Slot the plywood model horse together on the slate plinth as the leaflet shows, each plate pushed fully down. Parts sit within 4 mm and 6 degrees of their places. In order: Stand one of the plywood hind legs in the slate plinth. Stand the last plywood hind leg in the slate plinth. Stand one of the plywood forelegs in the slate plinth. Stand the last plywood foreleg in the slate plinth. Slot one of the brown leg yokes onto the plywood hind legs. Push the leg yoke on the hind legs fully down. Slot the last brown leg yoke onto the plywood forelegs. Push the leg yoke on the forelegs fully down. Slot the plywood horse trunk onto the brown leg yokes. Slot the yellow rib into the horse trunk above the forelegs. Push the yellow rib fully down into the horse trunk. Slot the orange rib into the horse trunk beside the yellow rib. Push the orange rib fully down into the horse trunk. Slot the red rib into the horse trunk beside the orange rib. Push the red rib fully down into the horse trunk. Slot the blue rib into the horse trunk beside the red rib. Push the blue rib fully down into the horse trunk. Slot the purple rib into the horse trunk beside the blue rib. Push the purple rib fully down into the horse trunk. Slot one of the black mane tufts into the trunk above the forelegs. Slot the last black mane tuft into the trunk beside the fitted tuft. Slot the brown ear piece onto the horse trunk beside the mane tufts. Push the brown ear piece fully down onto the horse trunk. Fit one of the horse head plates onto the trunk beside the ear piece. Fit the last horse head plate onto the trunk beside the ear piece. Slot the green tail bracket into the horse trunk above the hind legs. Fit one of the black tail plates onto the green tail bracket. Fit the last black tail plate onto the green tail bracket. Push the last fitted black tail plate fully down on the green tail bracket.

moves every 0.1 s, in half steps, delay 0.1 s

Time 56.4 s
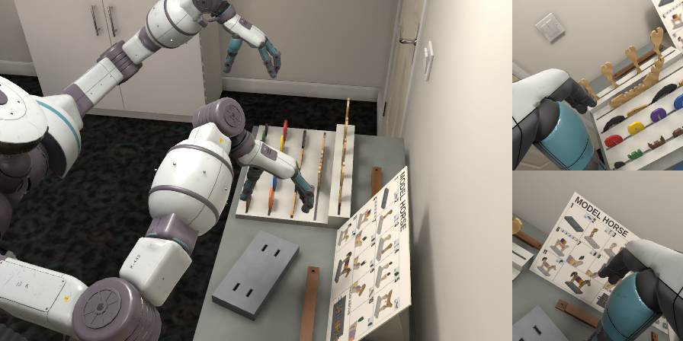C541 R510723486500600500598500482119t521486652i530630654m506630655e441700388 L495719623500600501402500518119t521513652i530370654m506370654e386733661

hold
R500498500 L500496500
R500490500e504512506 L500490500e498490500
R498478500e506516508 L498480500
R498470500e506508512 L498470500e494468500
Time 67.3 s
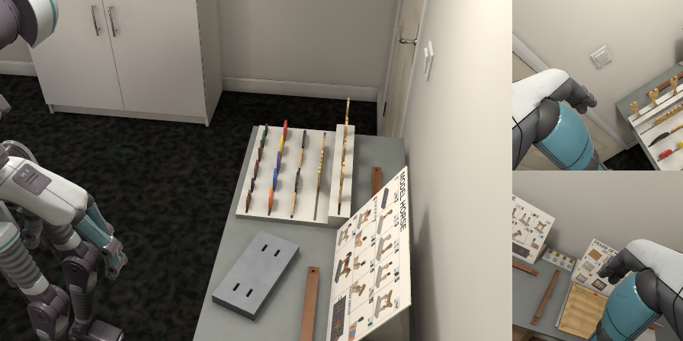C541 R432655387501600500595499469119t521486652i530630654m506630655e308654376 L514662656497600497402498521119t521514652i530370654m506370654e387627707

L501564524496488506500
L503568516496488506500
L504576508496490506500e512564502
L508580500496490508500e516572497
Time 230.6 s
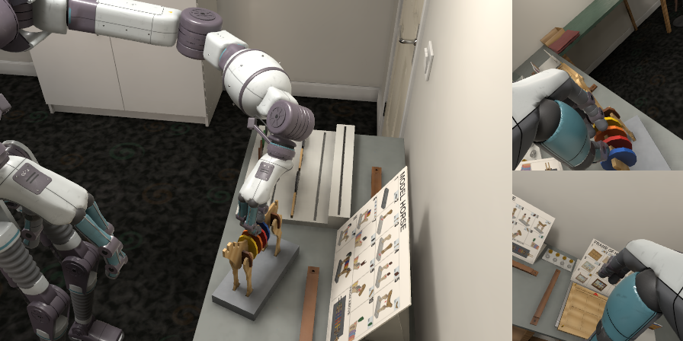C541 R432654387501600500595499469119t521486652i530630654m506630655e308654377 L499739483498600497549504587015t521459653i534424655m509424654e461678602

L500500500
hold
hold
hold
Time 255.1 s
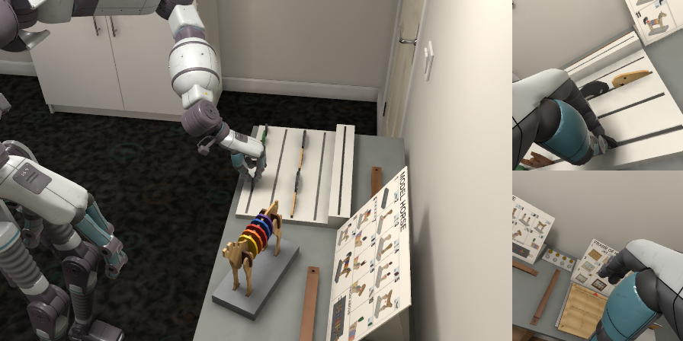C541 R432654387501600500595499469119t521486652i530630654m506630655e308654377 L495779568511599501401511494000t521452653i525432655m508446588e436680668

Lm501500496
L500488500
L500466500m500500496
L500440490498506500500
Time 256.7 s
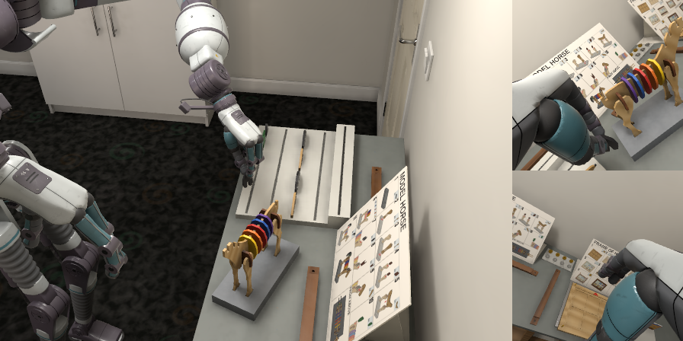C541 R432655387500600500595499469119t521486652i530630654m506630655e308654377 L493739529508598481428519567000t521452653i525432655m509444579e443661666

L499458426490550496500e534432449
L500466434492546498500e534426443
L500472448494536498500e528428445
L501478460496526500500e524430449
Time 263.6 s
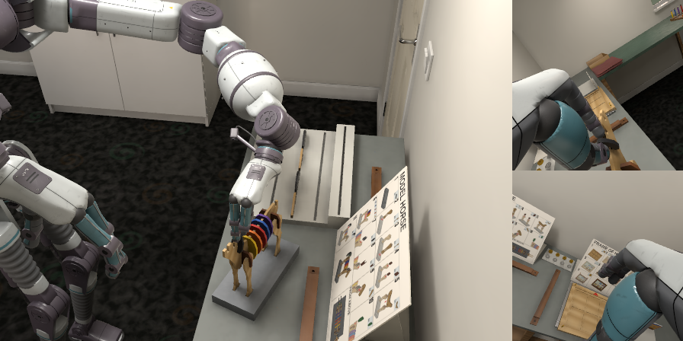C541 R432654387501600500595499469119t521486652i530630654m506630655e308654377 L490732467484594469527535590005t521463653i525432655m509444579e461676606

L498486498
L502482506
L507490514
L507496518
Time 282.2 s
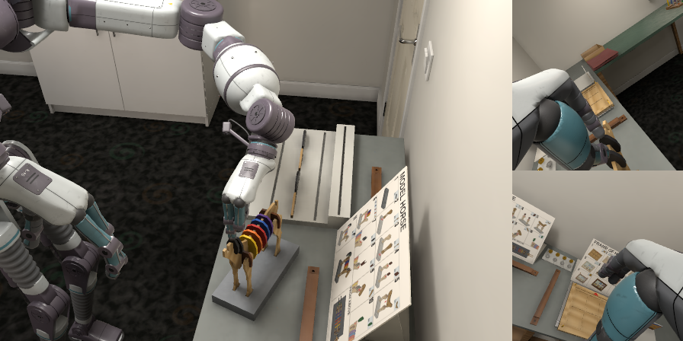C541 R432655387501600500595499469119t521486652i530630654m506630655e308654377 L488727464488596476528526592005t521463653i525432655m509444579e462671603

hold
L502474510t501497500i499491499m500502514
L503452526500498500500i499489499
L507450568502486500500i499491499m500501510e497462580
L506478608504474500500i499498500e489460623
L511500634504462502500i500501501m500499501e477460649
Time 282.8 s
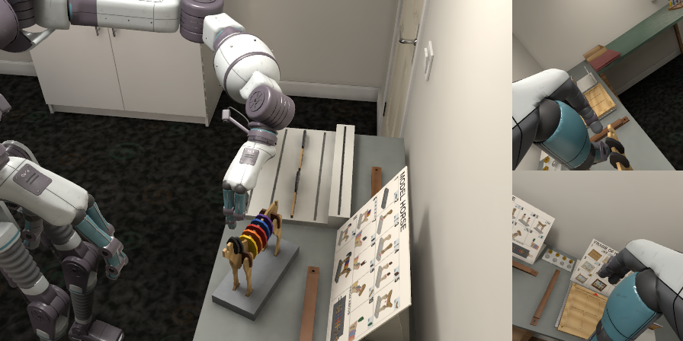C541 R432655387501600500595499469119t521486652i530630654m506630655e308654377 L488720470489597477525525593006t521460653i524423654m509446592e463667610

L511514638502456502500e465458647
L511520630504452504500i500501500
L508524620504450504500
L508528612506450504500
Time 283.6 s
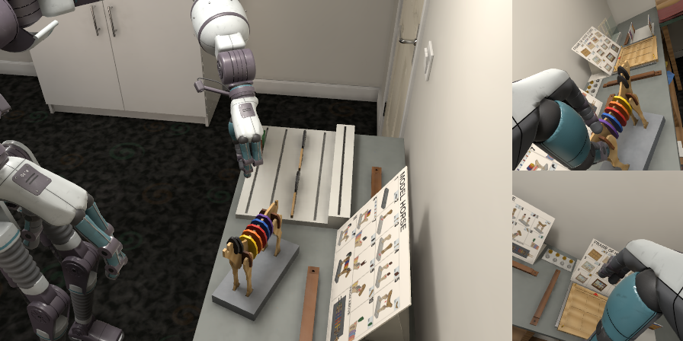C541 R432655387501600500595499469119t521486652i530630654m506630655e308654377 L493727519502598479463520591005t521460653i524424655m509445593e447649659

L510528602506450502500
L510528598506450502500
L510532598506450502500
L510532600506450502500e454522550
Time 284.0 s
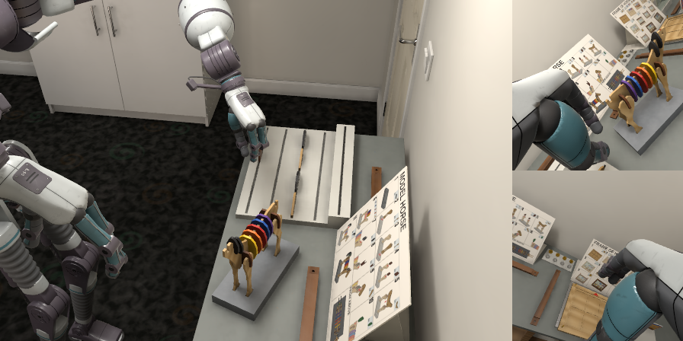C541 R432655387501600500595499469119t521486652i530630654m506630655e308654377 L494733540507598484434517573005t521460653i524424655m509445593e437655674

L512532602506450502500e458516544
L512534604506450502500e459514540
L510538606506448502500e463514533
L512542612508448502500e463512531
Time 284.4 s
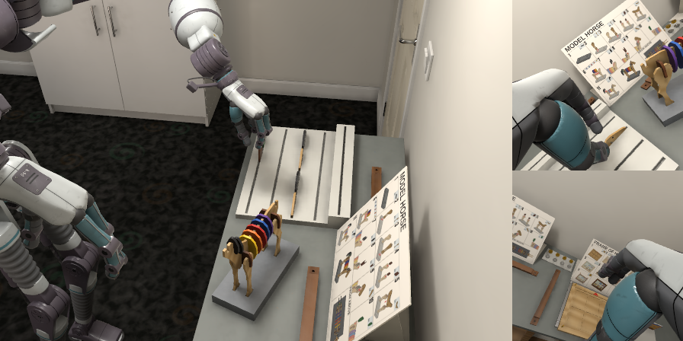C541 R432655387501600500595499469119t521486652i530630654m506630655e308654377 L496739561510599489412513546005t521460653i524424655m509445593e427659683

L512548616508450502500e465510529
L514554620508452502500e467510527
L512562620506456502500e469510525
L512570612506464502500
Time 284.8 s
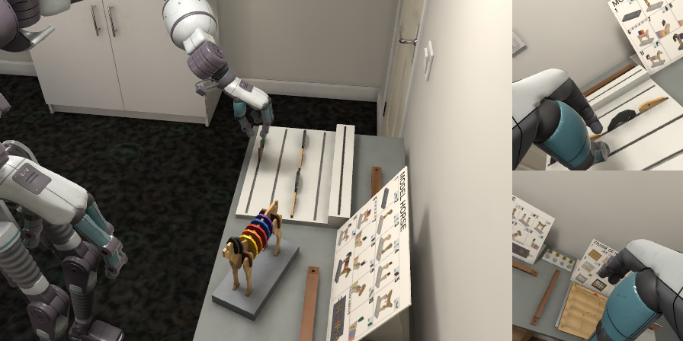C541 R432655387501600500595499469119t521486652i530630654m506630655e308654377 L499748585511599496402511514005t521460653i524424655m509445593e420661690

L512574598504474502500
L506570562504486500500
L503558532
L500534508
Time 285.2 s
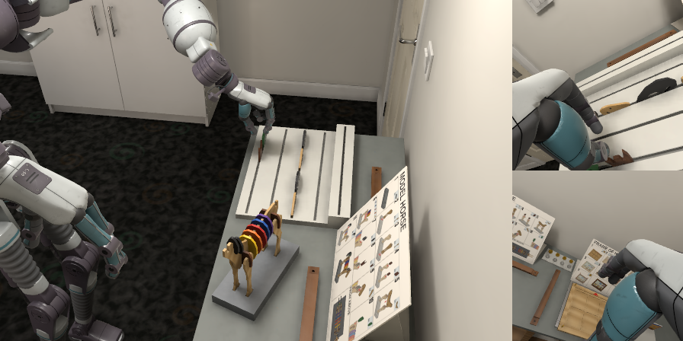C541 R432655387501600500595499469119t521486652i530630654m506630655e308654376 L501762604510599501401510495005t521460653i524424655m509445593e415663694

L500514502
hold
hold
hold
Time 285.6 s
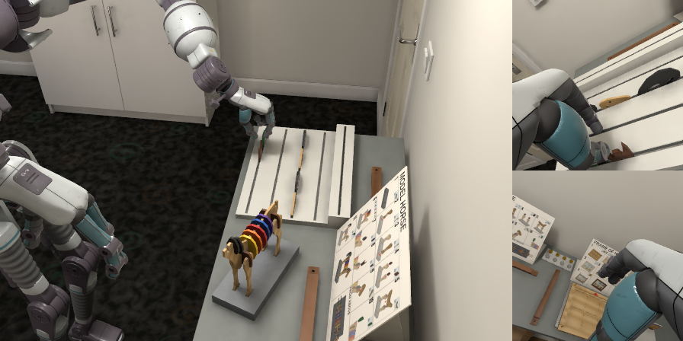C541 R432655387501600500595499469119t521486652i530630654m506630655e308654376 L501766605511599501401511495005t521460653i524424655m509445593e415665693

hold
L502518500
L502536500498498500500
L500550500
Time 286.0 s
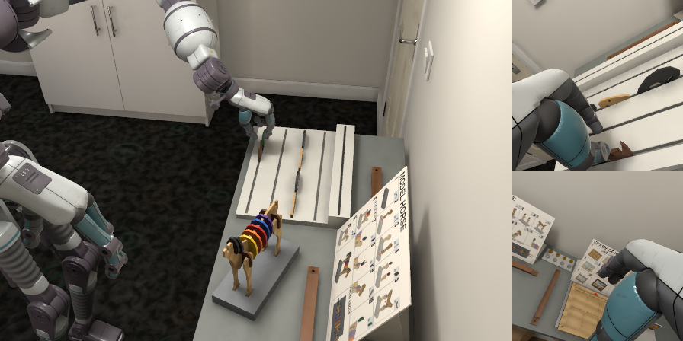C541 R432655387501600500595499469119t521486652i530630654m506630655e308654377 L501768605511599501401511495005t521460653i524424655m509445593e415665693

L502550500e515512485
L500544500
L502532500
L498520500
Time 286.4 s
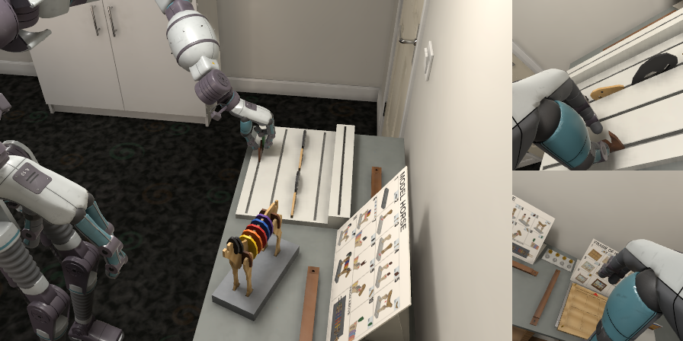C541 R432654387501600500595499469119t521486652i530630654m506630655e308654377 L501778605511599501401511494005t521460653i524424655m509445593e418668690

hold
hold
hold
L500504500t500499500i500501500
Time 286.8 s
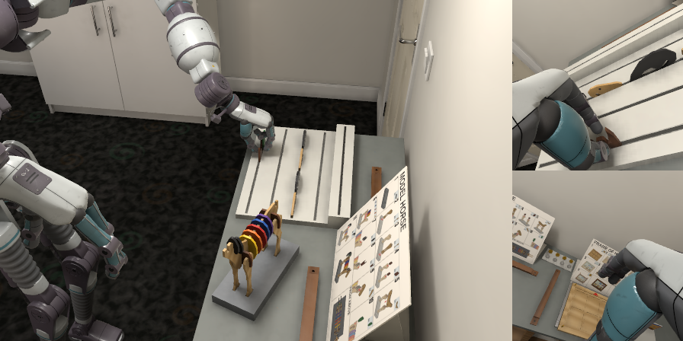C541 R432655387501600500595499469119t521486652i530630654m506630655e308654377 L501779605511599501401511494005t521460653i524424655m509445593e419669690

Lt500496500i501504500
L500504500
Lt500496500i501504500
Lt500496500i500504500
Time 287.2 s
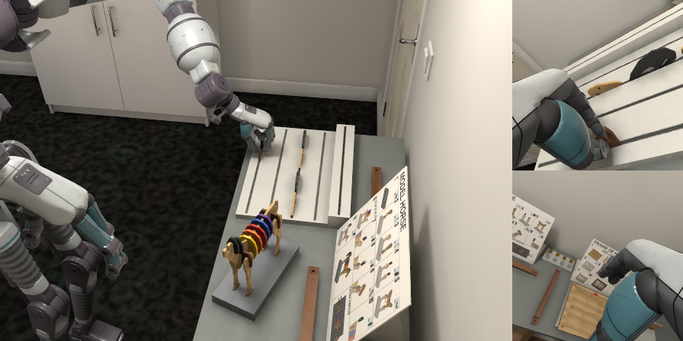C541 R432655387501600500595499469119t521486652i530630654m506630655e308654377 L501780605511599501401511494000t522457653i524427655m509445593e419670689

Li500504500
Lt500496500i500504500
Lt499500500i500501500
Lt500495498i501506498m500500498
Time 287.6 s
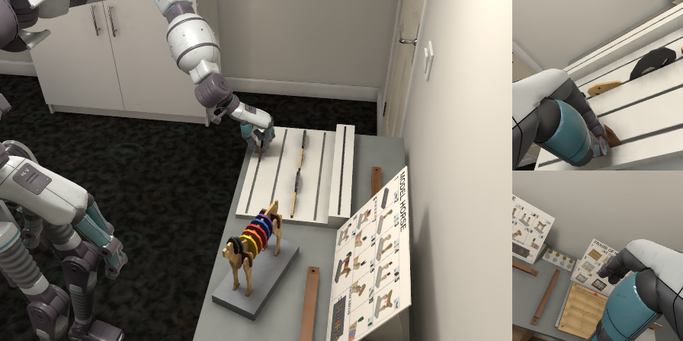C541 R432655387501600500595499469119t521486652i530630654m506630655e308654377 L501780605511599501401511494000t522454653i524430655m509445593e419670689

Lt501490496i502511496m500501496
L500496500t502486495i502513495
L500476500m500500496
L498454496500502500500m500500496
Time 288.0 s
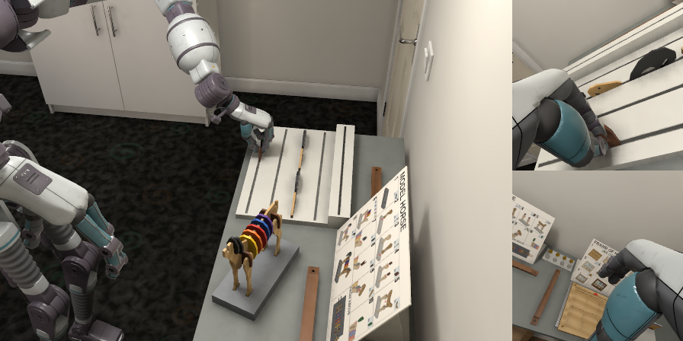C541 R432655387501600500595499469119t521486652i530630654m506630655e308654377 L501779605511599501401511494000t521453652i525432655m509446589e419670689

L497430474500506500500m500500496
L492420448500512500500m500500496
L491416416500524500500m500500496e518478489
L488422396500534502500e527478481
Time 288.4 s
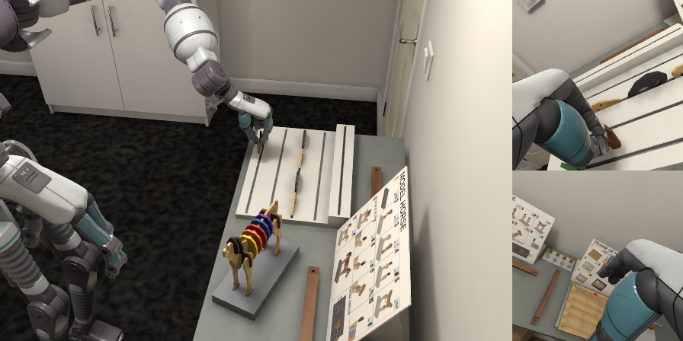C541 R432654387501600500595499469119t521486652i530630654m506630655e308654377 L500765598511599500401511500000t521453652i525432654m509446584e417666691

L488426382500542502500m500500496e535482475
L488432380500546502500e539484469
L486440382500548500500e543484464
L488440384500550500500m500499498e543480460
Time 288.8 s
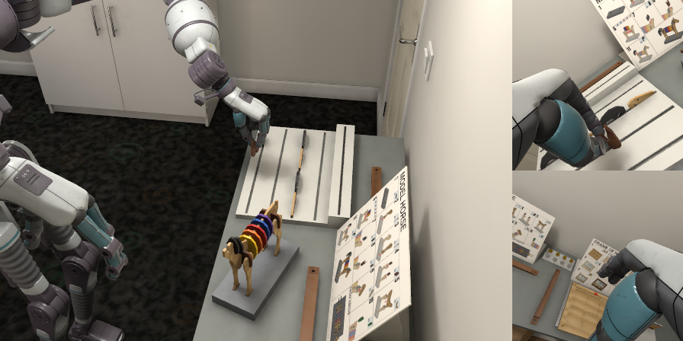C541 R432655387500600500595500469119t521486652i530630654m506630655e308654376 L497751575510599498405510529000t521453652i525432654m509446580e424662686

L486448386500550502500e544480458
L490448388498550500500e546476454
L488454392498550502500e548474450
L488454392498550502500e550468444
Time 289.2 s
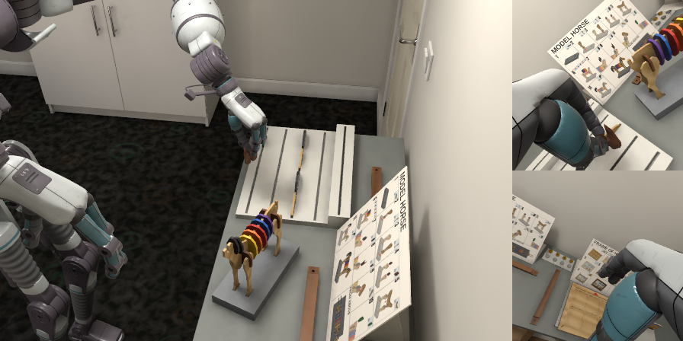C541 R432655387500600500595500469119t521486652i530630654m506630655e308654377 L495740552509599495421510560000t521453652i525432654m509445578e433658678

L490452392498550502500e550464438
L488456392498550500500e551462430
L490456394498550500500
L488458392500550502500
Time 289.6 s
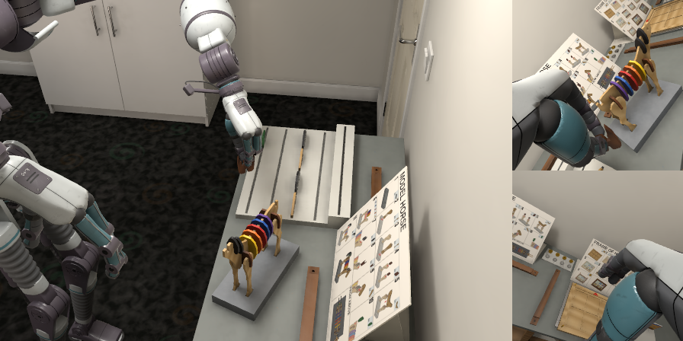C541 R432655387500600500595499469119t521486652i530630654m506630655e308654377 L492731530506599492446510584000t521453652i525432654m509445578e443651665

L490456388500550502500
L490456386498550502500
L488456382498550500500e544494398
L486458378500550500500e544508390
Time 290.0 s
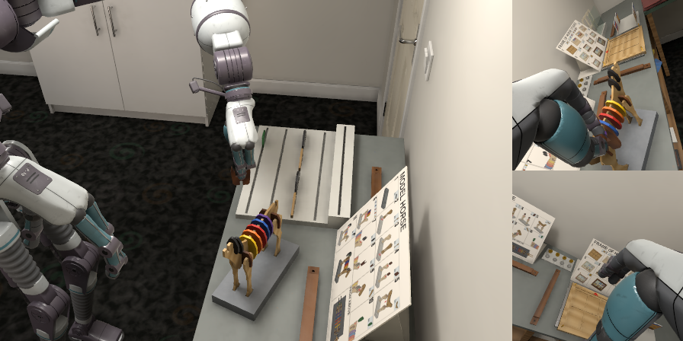C541 R432655387500600500595500469119t521486652i530630654m506630655e308654377 L490722508502600491478509597000t521453652i525432654m509445578e453645647

L485456372500548500500e540518380
L485462370500546502500e535526371
L487460368498544500500e529522363
L485472368498538500500e521522359
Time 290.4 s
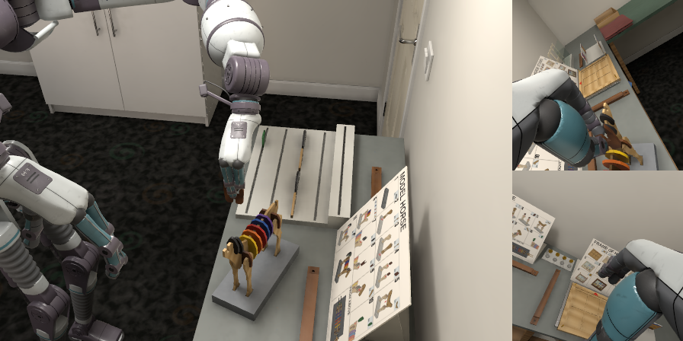C541 R432654387500600500595499469119t521486652i530630654m506630655e308654377 L487713482499600491512509599000t521453652i525432654m509445578e462648623

L485494376498526500500e511522367
L486512392500514500500e504520386
L492532434500506500500e499522430
L497546474
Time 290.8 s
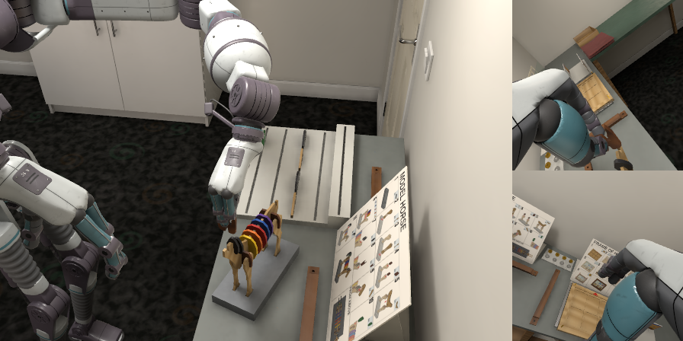C541 R432655387500600500595499469119t521486652i530630654m506630655e308654377 L484713458497600491528509595000t521453652i525432654m509445578e464652596

L502532500
hold
hold
hold
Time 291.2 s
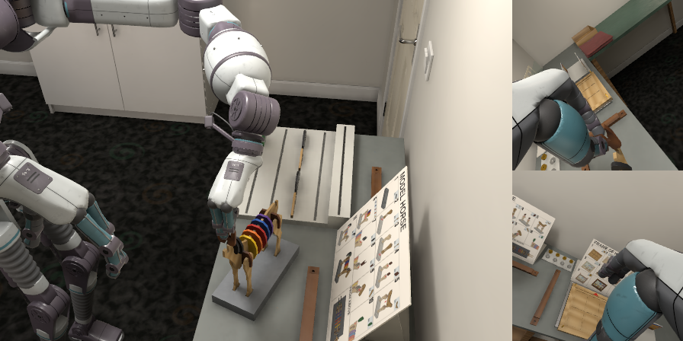C541 R433654388501600500595499469119t521486652i530630654m506630655e308654377 L484718457497600491528510595000t521453652i525432654m509445578e464656592

L500502498
hold
L502502500500502500500
L500504500498508502500
